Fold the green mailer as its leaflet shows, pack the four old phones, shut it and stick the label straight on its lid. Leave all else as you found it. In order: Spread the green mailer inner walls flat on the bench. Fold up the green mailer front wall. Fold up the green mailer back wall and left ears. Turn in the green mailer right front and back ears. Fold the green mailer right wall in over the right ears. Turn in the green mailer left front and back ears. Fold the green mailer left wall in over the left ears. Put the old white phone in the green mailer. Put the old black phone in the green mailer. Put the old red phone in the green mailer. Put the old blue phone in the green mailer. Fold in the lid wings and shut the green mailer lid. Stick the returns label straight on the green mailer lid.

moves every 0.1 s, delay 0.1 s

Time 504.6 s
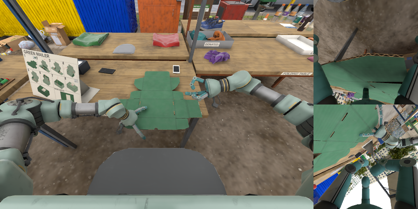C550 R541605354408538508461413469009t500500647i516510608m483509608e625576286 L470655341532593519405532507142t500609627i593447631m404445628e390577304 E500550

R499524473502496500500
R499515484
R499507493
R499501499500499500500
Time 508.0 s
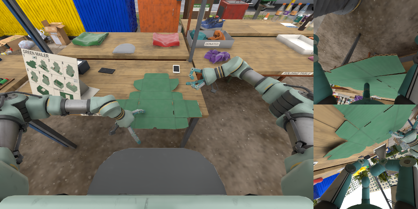C550 R545609380419557511444430455009t500500647i516510608m483509608e608570304 L467646330531594512406529519142t500609627i593447631m410451634e386569302 E500550

R456516471524466472500 L488504458503519499500m496496496
R451518476523469474500 L489504458504519499500
R446519482521474476500 L490505459504519499500m499499499
R441520487519478478500 L493512465503516499500e489504487
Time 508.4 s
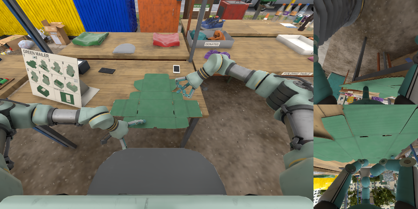C550 R530617370440580503453467418009t500500647i516510608m483509608e605564308 L463648315535593509413529541142t500609627i593447631m406446630e379570295 E500550

R440520491518481480500 L496520472502512499500e495510491
R440521494518483481500 L499527483501507499500e503515497
R444523495517485483500 L501531491e506519499
R456526495513488486500 L504528498
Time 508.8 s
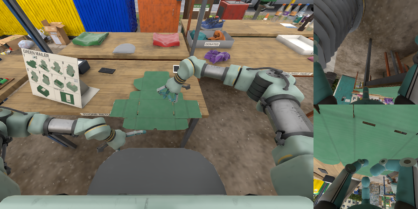C550 R510625368460591510470497405009t500500647i516510608m483509608e590560317 L462656307537593506421528554142t500609627i593447631m404445628e377573291 E500550

R470529495509491490500 L506523501
R485529497 L509513507
R494527498503498498500 L513505513
R500525499 L515499517
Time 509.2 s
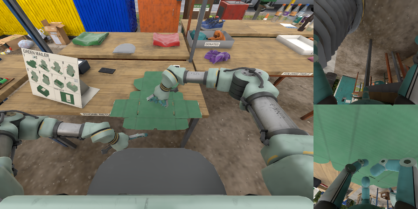C550 R499635367470594516481510402009t500500647i516510608m483509608e576562322 L464664308537593506421529554142t500609627i593447631m404445628e380579292 E500550

R501523499 L515497516
R501516498 L510497511
hold
hold
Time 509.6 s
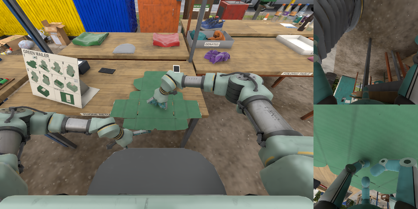C550 R499640369469593518481513403011t500503645i516510608m483509608e574566322 L468663313537593506421528554142t500609627i593447631m405445629e384579297 E500550

Rt500496503
hold
Rt500495503 L501498501
Rt500494504 L500490501
L499482502500500501500e499486505
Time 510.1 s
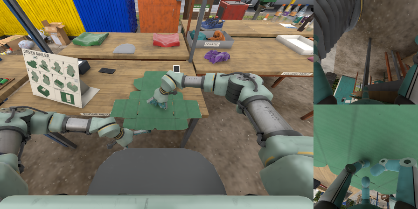C550 R499640369469593518481513403011t500503644i516510608m483509608e574566322 L469663314537593506421528554142t500609627i593447631m405445629e384579297 E500550

L503476502m498500499e501483508
Rt500493505 L509475501499499502500m498500498
L514475500498498501500m497500497
Rt500492505 L516475500498496502500m495499496
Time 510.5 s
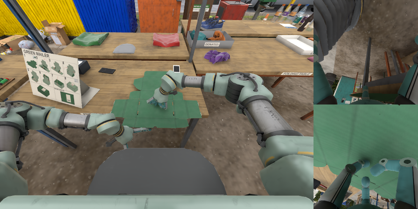C550 R499640369470594518481513403011t500503645i516510608m483509608e574566322 L471655314535593506420527554142t500609627i593447631m409446632e386574301 E500550

Rt500492505 L515475501497493502500m493498494
Rt500491505 L514474502497491502500m493498493
Rt500491506 L511473504497489503500m493498493
L509473505497488504500m492498492
